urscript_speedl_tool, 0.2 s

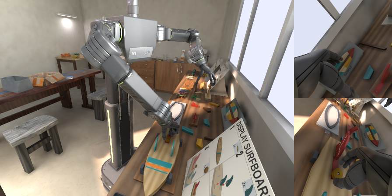R 111 437 570, -1 100 -1, 71 2 70, 34, tips 13 16 104, 20 62 105, 5 63 106, -8 33 56, -18 32 50. L 368 256 872, 0 100 0, -76 -1 65, 81, tips 13 10 103, 18 -89 104, 3 -90 105, -11 -90 102, -24 -88 86. Base. Camera 517, 1 39 92, 100 -2 0

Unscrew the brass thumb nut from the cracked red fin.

speedl(in_tool([-0.006, 0.004, 0.003, -0.05, 0.04, 2.05]), a=5) # right
rq_move(146) # right
set_thumb([0.000, 0.000, 0.000]) # right
set_index([0.000, 0.000, 0.000]) # right
set_middle([0.000, 0.000, 0.000]) # right
set_ring([0.000, 0.000, 0.000]) # right
set_little([0.000, 0.000, 0.000]) # right
speedl(in_tool([0.000, 0.000, 0.000, 0.00, 0.00, 0.00]), a=5) # left
rq_move(0) # left
set_thumb([0.000, 0.000, 0.000]) # left
set_index([0.000, 0.000, 0.000]) # left
set_middle([0.000, 0.000, 0.000]) # left
set_ring([0.000, 0.000, 0.000]) # left
set_little([0.000, 0.000, 0.000]) # left
set_base([0.000, 0.000, 0.00])
